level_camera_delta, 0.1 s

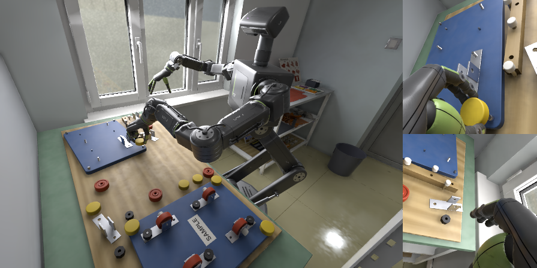R -227 390 1117, 1 100 0, -95 1 -30, 96, tips 15 -12 123, 21 106 124, 4 106 125, -13 107 122, -28 104 102. L -250 494 714, 0 100 0, 96 0 -27, 33, tips 15 -22 124, 25 -70 125, 6 -71 125, -10 -43 56, -22 -42 51. Base. Camera 565, 4 52 85, 100 -8 0

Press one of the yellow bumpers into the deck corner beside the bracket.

R500500500t500500500i500500500r500500500l500500500 L506508505501500498485t505457482i497522493m499522492r500500500l500500500 B500500500
